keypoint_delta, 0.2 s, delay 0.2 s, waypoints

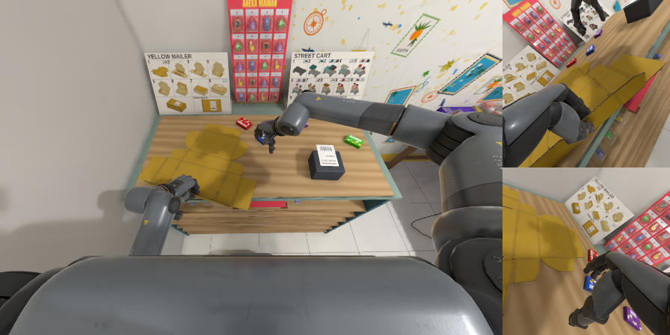R 57 538 458, 1 100 0, -50 0 87, 78, tips 17 -1 123, 28 94 125, 6 94 125, -17 95 121. L -227 617 261, 2 100 4, -39 5 -92, 0, tips 17 -38 122, 24 -52 124, 6 -51 123, -13 -48 121. Base. Head 0 58. Camera 676, 0 85 53, 100 0 0

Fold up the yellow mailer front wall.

R500500500502500497498500505t500500500i500500500m500501500r500500500 L591500523502500494487500506t504471485i498520489m500509495r501505497 B500500500 E501499
